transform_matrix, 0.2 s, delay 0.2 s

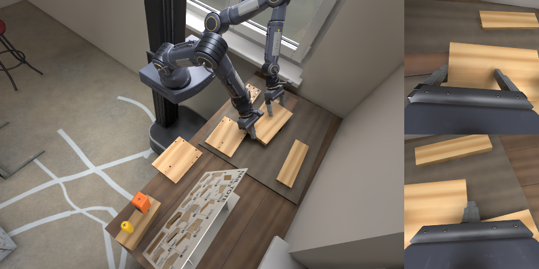R 566 -140 66, 61 -9 -79, -11 -99 3, 0. L 581 85 75, 59 -20 -78, -16 -98 12, 110. Base. Camera 643 -807 970, -26 47 -84, 80 60 9
right matrix: 0.785 -0.110 0.610 0.566 -0.070 -0.994 -0.088 -0.140 0.615 0.026 -0.788 0.066; gripper: 0.000
left matrix: 0.787 -0.165 0.594 0.581 -0.057 -0.979 -0.196 0.085 0.614 0.120 -0.780 0.075; gripper: 0.110
base: 0.000 0.000 0.000

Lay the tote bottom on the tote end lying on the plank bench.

right matrix: 0.786 -0.089 0.611 0.567 -0.068 -0.996 -0.058 -0.128 0.614 0.004 -0.789 0.068
left matrix: 0.788 -0.192 0.585 0.579 -0.062 -0.970 -0.235 0.074 0.612 0.149 -0.776 0.077
base: -0.016 -0.027 -0.052
